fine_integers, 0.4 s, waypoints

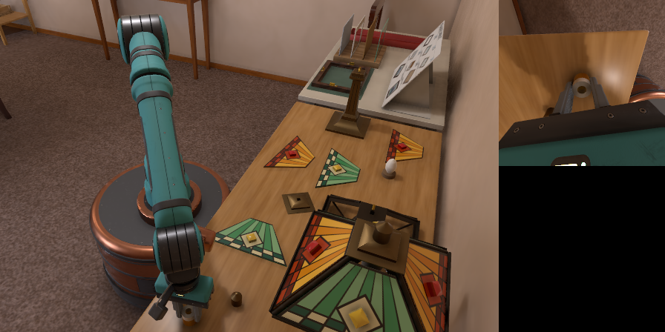R 658 -370 28, 0 0 -100, -87 -50 0, 31. Base. Camera 1061 -620 809, -53 58 -62, 74 68 1
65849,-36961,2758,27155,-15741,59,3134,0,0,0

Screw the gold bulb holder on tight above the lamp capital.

64987,-31910,7815,27848,-14503,32,72,3,5,1
